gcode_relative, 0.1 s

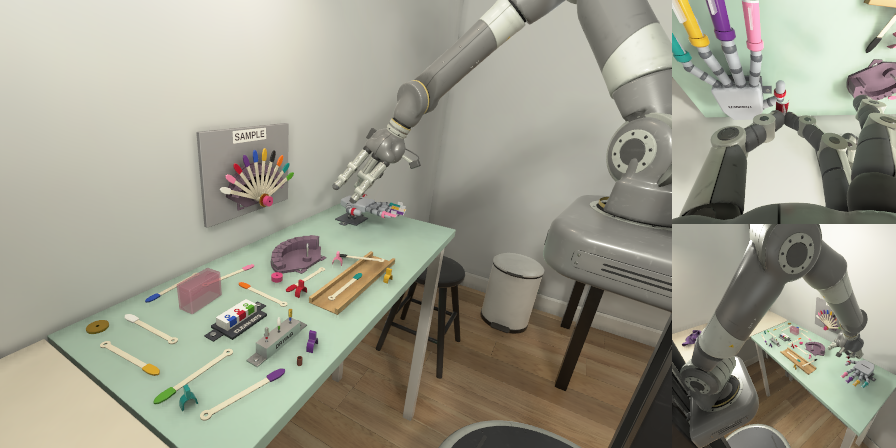R 672 -23 141, 40 19 -90, -21 97 11, 0, tips 0 -11 175, 30 98 175, 0 8 177, -30 100 175. Camera 63 788 423, 61 -70 -37, -74 -67 6

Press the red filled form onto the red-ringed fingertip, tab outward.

M100 (thumb) 0.0 -1.5 1.0
M100 (middle) 0.0 2.5 1.5
